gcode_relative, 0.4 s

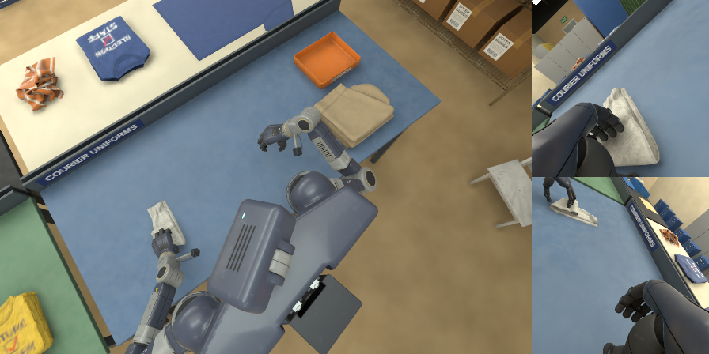R 332 -345 973, 0 0 -100, 79 61 0, 44, tips 15 17 124, 21 76 125, 4 76 125, -13 77 122, -28 79 109. L 408 183 826, 19 -4 -98, -93 31 -19, 59, tips 15 -10 124, 21 -83 126, 4 -84 126, -13 -85 122, -28 -86 109. Base. Camera 17 27 2016, 23 -24 -94, -74 -67 -1

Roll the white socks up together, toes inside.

T1 G91 G1 X0.0 Y0.0 Z0.0 A0.0 B0.0 C0.0 S44.0
T2 G91 G1 X-0.2 Y-0.7 Z-3.1 A0.0 B0.0 C0.0 S59.9
